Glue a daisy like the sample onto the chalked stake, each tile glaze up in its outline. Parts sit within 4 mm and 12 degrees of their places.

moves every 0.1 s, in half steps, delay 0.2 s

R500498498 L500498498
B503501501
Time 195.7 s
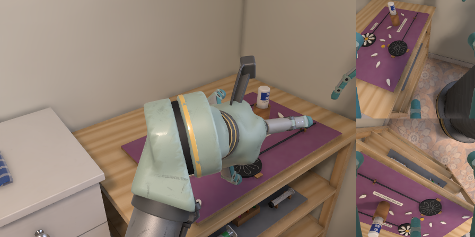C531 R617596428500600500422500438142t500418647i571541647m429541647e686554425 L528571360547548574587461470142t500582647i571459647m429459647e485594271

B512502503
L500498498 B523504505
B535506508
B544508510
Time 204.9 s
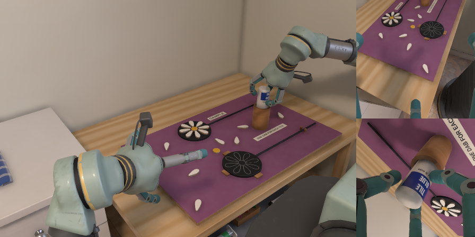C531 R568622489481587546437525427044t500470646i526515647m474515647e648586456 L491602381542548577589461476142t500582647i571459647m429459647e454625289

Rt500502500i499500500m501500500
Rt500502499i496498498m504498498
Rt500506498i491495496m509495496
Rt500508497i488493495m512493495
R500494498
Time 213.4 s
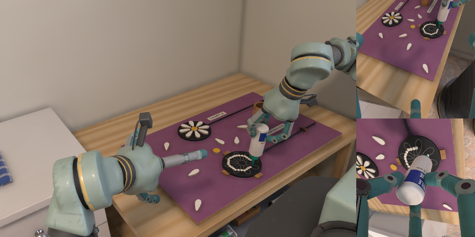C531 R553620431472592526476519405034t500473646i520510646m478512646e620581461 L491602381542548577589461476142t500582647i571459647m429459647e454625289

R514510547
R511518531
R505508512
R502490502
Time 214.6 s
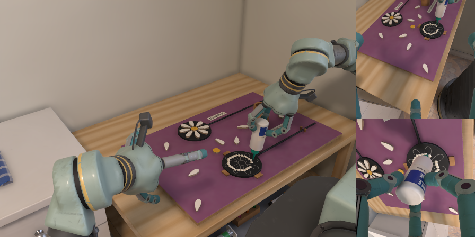C531 R555620437472592526476519405034t500473646i520510645m478512646e627582460 L491602381542548577589461476142t500582647i571459647m429459647e454625289

R492498453
R490510453
R495520467
R497508486
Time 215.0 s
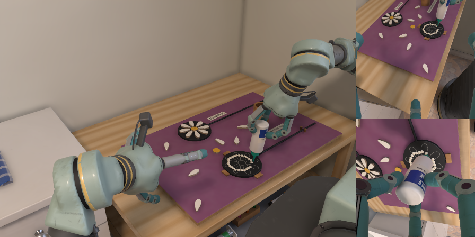C531 R554620434472592526476519405034t500473646i519511645m478512646e625581461 L491602381542548577589461476142t500582647i571459647m429459647e454625289

R502490496
R502486498
R502486500
hold
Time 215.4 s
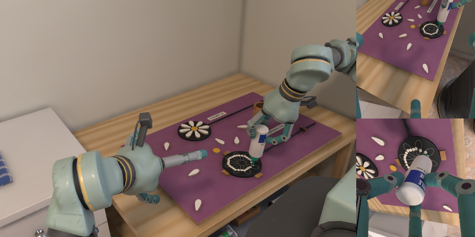C531 R553621431472592526475520405034t500473646i519511645m478512646e620582461 L491602381542548577589461476142t500582647i571459647m429459647e454625289

R502494498
hold
hold
hold
hold
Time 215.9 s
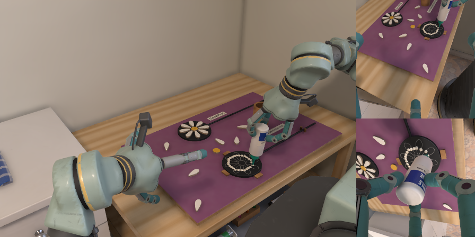C531 R553620431472592526476519405034t500473646i519511645m478512646e620581461 L491602381542548577589461476142t500582647i571459647m429459647e454625289

R506498525
R510500545
R512512547
R509522531
R505508512
R502488502
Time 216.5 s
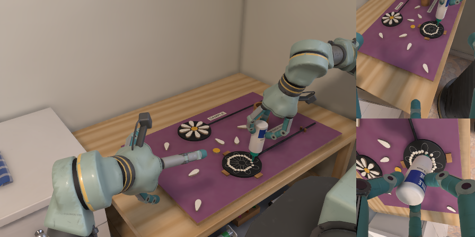C531 R554620435472592526476519405034t500473646i519511645m478512646e625582461 L490603381542548577589461476142t500582647i571459647m429459647e454625289

R502486498
hold
R502490498
hold
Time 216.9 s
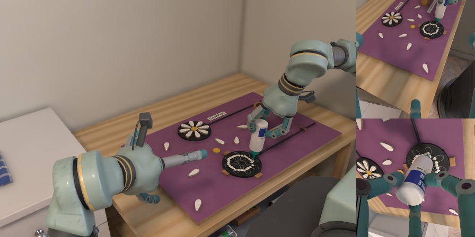C531 R554621438472592526476519405034t500473646i519511645m477512646e627583461 L491603381542548577589461476142t500582647i571459647m429459647e454625289

hold
hold
R469498491
R441500487
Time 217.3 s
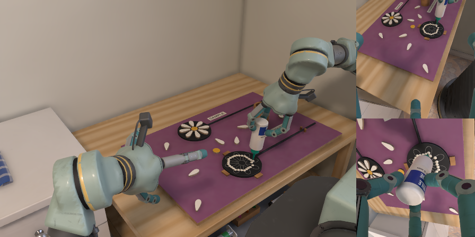C531 R554620438472592526476519405034t500473646i519511645m477512646e627582460 L491602381542548577589461476142t500582647i571459647m429459647e454625289

R439512484
R459522488
R485508493
R500484500
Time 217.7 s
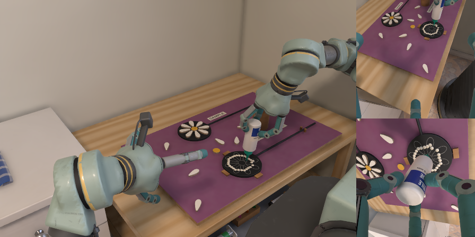C531 R548621437472592526476519405034t500473646i519511645m477512646e620582461 L491602381542548577589461476142t500582647i571459647m429459647e454625289

R509458513498504500500
R513432531498508500500
R526412563496516498500
R542404594496522498500
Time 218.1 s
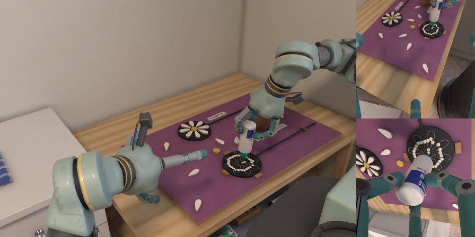C531 R546620436472592526475520405034t500473646i519511645m477512646e617581461 L491602381542548577589461476142t500582647i571459647m429459647e454625289

R553408621496528496500
R560418638496532496500
R563430646496536496500
R565442648498538496500
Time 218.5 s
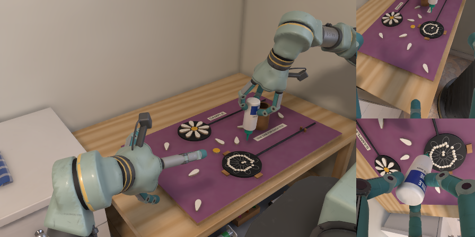C531 R551607449476593527466518408034t500473646i519511645m477512646e626574460 L490602381542548577589461476142t500582647i571459647m429459647e454625289

R561456644498536496500
R558472632500532496500
R548494609500526496500
R537514580502520496500
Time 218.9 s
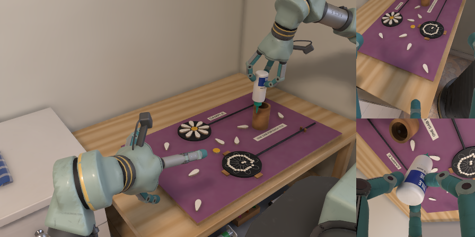C531 R561598472484595528450517415034t500473646i519511645m477512646e635569457 L491602381542548577589461476142t500582647i571459647m429459647e454625289

R522528548
R510534523
R503526506502504500500i499498500
hold
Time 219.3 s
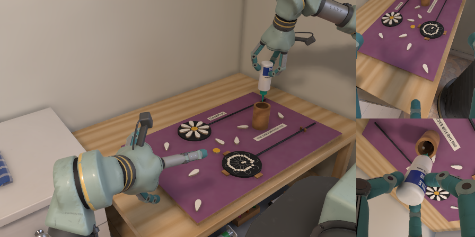C531 R567598486489595530440518422034t500473646i519511645m477512646e638569457 L491602381542548577589461476142t500582647i571459647m429459647e454625289

hold
R500498496500500500500
hold
hold
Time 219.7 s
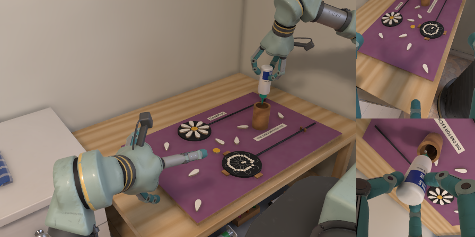C531 R568602488490595531439518423034t500473646i520511646m478512646e638571457 L491602381542548577589461476142t500582647i571459647m429459647e454625289

R502518496
R502538496
R502560496
R502566498
R502558498
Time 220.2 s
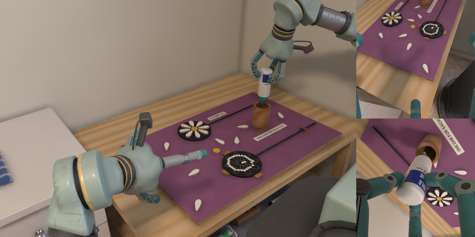C531 R568606488490595531439518423034t500473646i520510646m478512646e639572457 L491602381542548577589461476142t500582647i571459647m429459647e454625289

R502546498
R500530496
R500520496
R500514498
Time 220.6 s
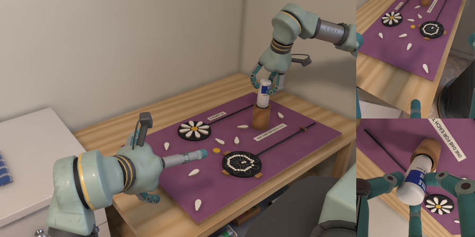C531 R568614488490595531439518423034t500473646i520510646m478512646e640578458 L491603381542548577589461476142t500582647i571459647m429459647e454625289

R500514498
R500514498
R500516498
R502516498
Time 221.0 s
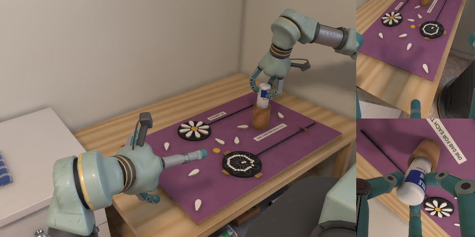C531 R568618488490595531439518423034t500473646i520510646m478512646e641580458 L491602381542548577589461476142t500582647i571459647m429459647e454625289

R502514498
R502508498
hold
hold
